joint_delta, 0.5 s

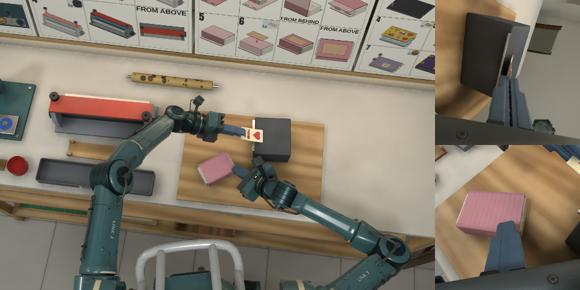R joints 54 53 -75 118 -131 39 20, 474 -83 75, 49 59 -64, 77 -64 0, 0. L joints 93 1 -143 48 -139 -54 153, 583 -89 110, -2 -93 -37, 0 -37 93, 0. Torso joints 391. Base. Camera 46 -39 1496, 34 1 -94, 4 -100 0

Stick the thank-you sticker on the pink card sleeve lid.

L574732586912602784279499 B500500500
